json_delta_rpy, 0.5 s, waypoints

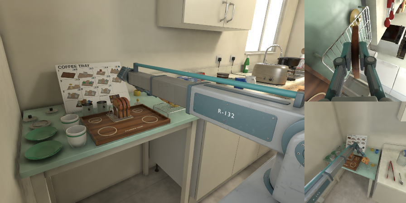R 833 -180 99, -29 -78 -56, -19 -53 83, 13. Base. Camera 20 427 398, 77 -55 -33, -58 -82 1

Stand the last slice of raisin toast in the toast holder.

{"arm": {"position": {"x": -0.8, "y": -2.5, "z": 15.5}, "grip": 0.11}, "base": {"forward": 0.0, "left": -0.1, "turn_left": 0.0}}
